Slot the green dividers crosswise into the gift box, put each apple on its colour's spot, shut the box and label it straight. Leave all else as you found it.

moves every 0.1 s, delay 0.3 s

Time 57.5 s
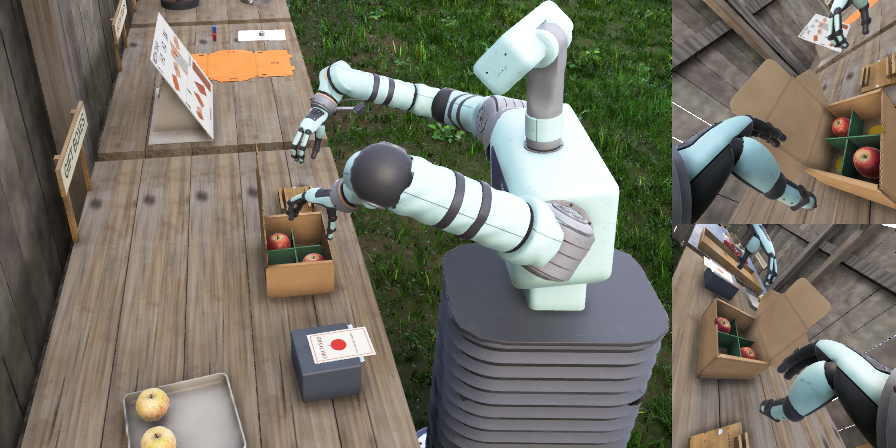C534 R485704629485597479443474422040t513513604i517566606m503566605e572687664 L490699547477597512585526454073t512503604i518418606m503418605e519623467

L475509456501488500500e505510474
L472510458501489501500e504512478
L470511459501489501500e503513482
L470513461501490500500
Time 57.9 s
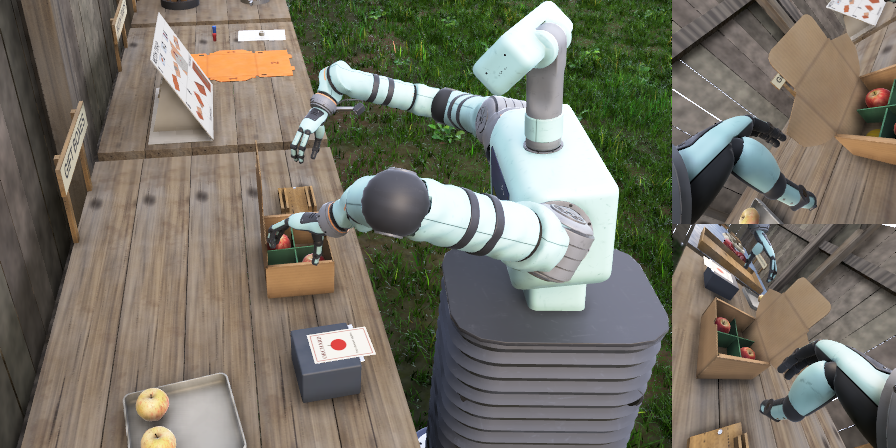C534 R485704629485597479443474422040t513513604i517566606m503566605e572687664 L481701526475596510591527469073t512503604i518418606m503418605e523625451

L469513462500491501500
L467513463500491501500
L467514464501491501500
L467515465501492501500e496515497
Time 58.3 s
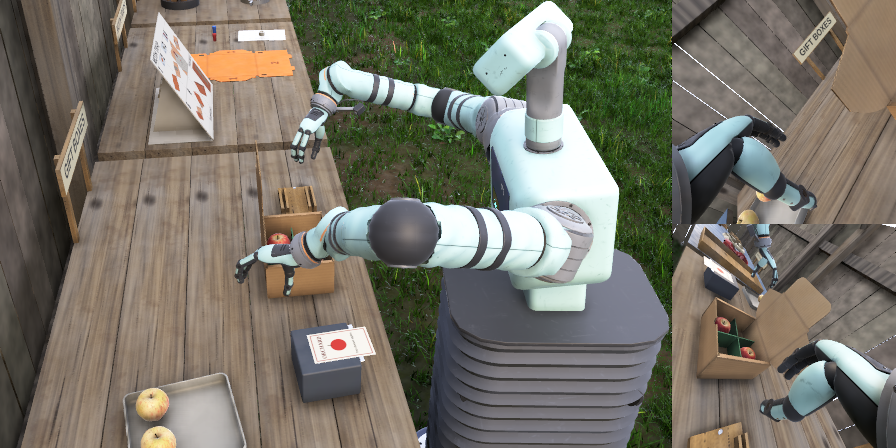C534 R485704629485597479443474422040t513513604i517566606m503566605e572687664 L468706508473596508595527485073t512503604i518418606m503418605e525630442

L466515466501492501500e495515502
L465515467501493501500e493516503
L465516468501493501500e492518505
L465516468501493501500e490519509
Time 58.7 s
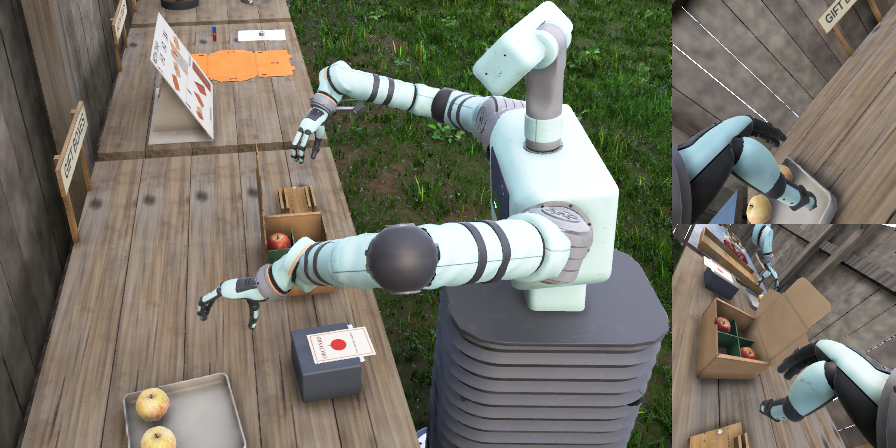C534 R485704629485597479443474422040t513513604i517566606m503566605e572687664 L451714490472596505596528499073t512503604i518418606m503418605e524638438

L467515469501493501500
L473513474500494501500
L480508481500496501500
L490504491
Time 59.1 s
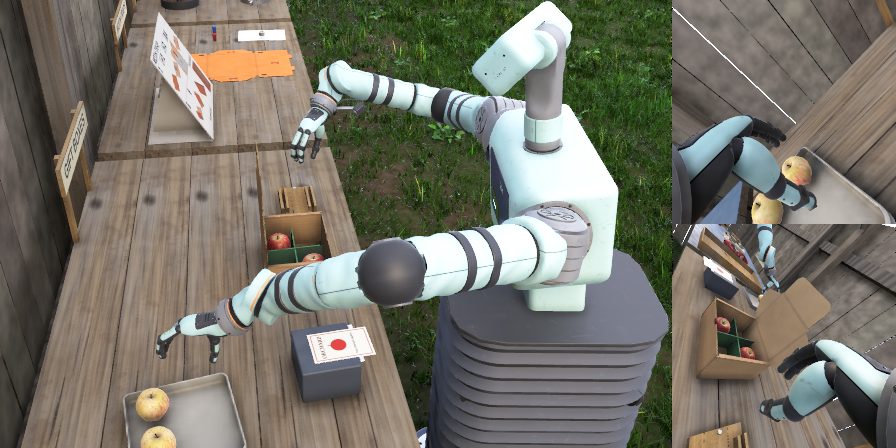C534 R485704629485597479443474422040t513513604i517566606m503566605e572687664 L434722475471596503595528510073t512503604i518418606m503418605e520646441

L498500498500499501500
hold
L501498500
hold
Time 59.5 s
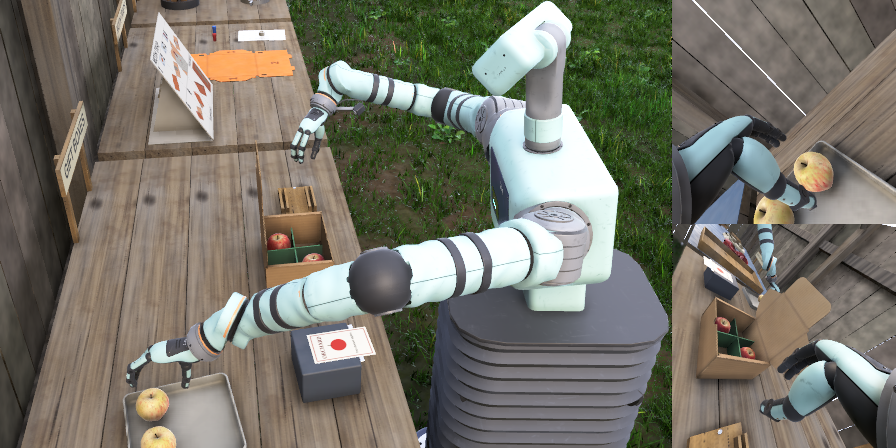C534 R485704629485597479443474422040t513513604i517566606m503566605e572687664 L427726468471596502595529515073t512503604i518418606m503418605e518650443

L501500500
L498507499
L494514499t501497500i500502500m500503500
L493518499t501495500i500504500m500505500
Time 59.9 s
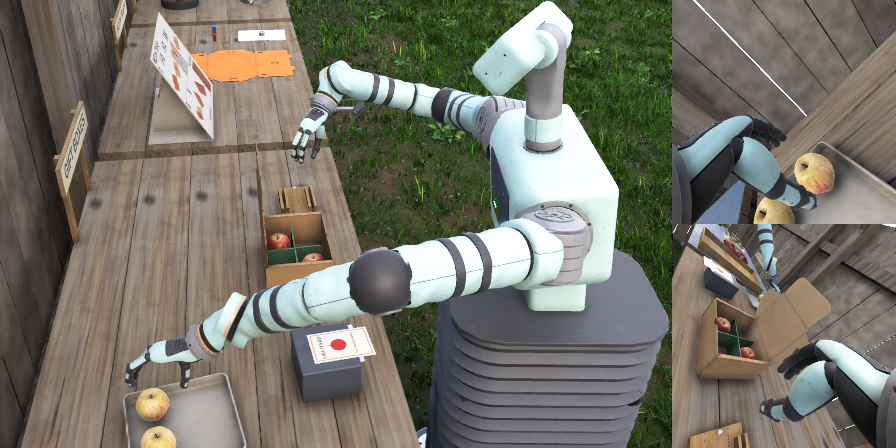C534 R485704629485597479443474422040t513513604i517566606m503566605e572687664 L427726468470595501594529515073t512503604i518418606m503418605e518650443

L493519499m500505500
L494518499t500495500i500503500m500505500
L496516500t500495500i500503500m500505500
L498509500t500495500i500503500m500505500
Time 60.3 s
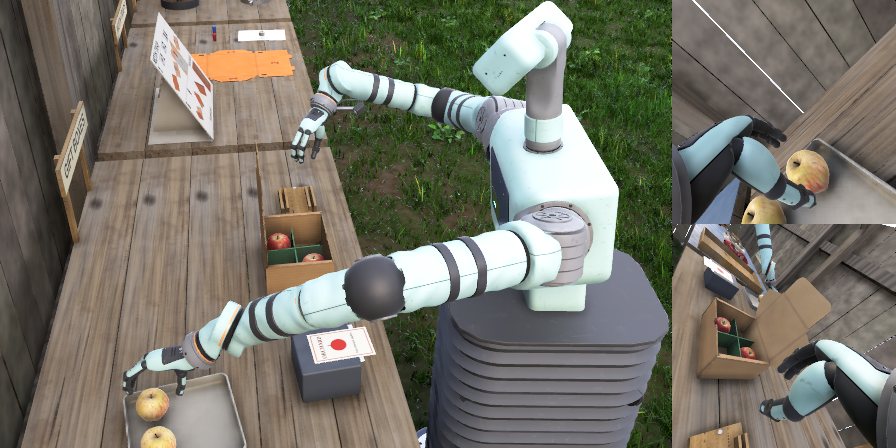C534 R485704629485597479443474422040t513513604i517566606m503566605e572687664 L424733468470596501595529515066t513500605i518421606m503421605e516658447

L500502499t500495500i500503500m500505500
Lt500495500i500503500m500505500
Lt500501500i500503500m500500501
Lt500501500i500503500m500499500
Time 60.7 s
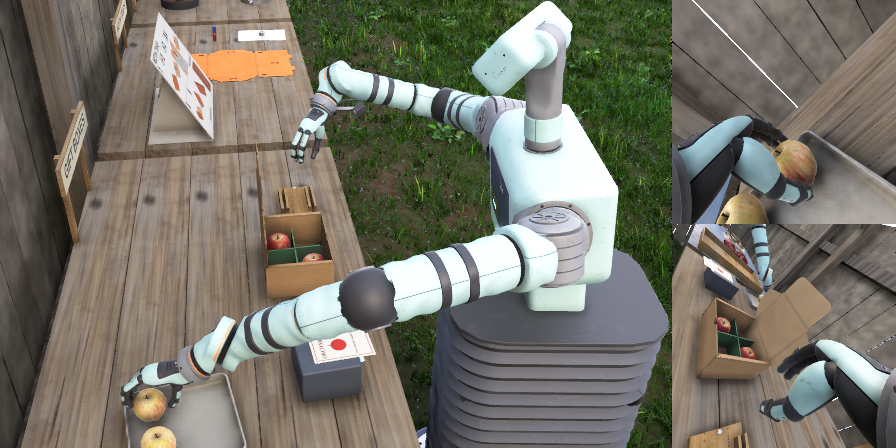C534 R485704629485597479443474422040t513513604i517566606m503566605e572687664 L422739469470595501594529515058t513495605i517424606m503426605e515663449

Lt499500500i500499500m500501500
Lt500494500i500501500m500502499
Lt500489500i500504500m500504500
Lt501487500i500506500
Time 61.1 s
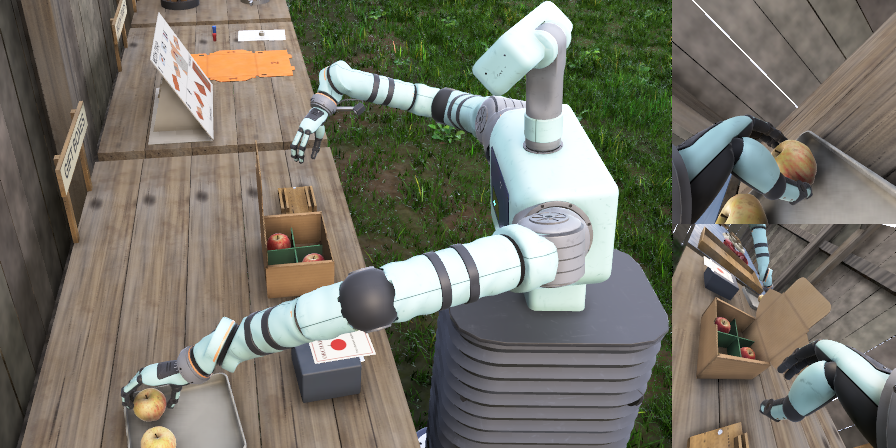C534 R485704629485597479443474422040t513513604i517566606m503566605e572687664 L422739468470595501594529515056t513495604i517427606m503427605e515663449

Li500506500m500504500
Li500507500m500506499
Lt500490499
L501499500
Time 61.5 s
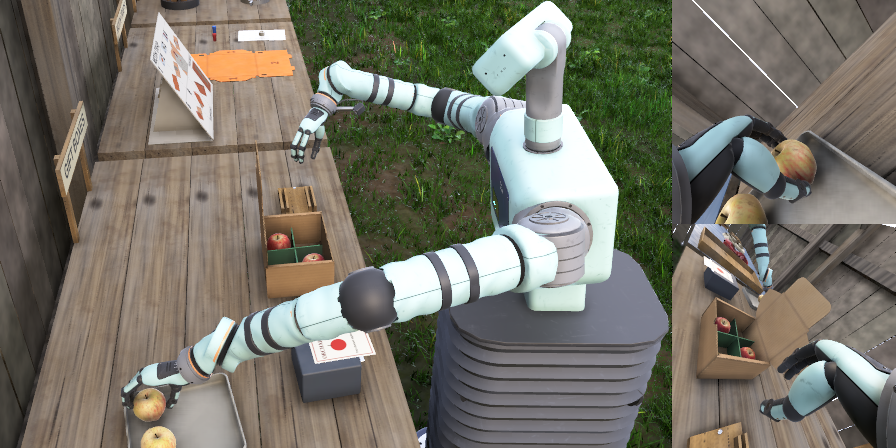C534 R485704629485597479443474422040t513513604i517566606m503566605e572687664 L422739468470595501594529515053t513492605i518427606m503427606e515663449

hold
hold
hold
L503484500e499487501
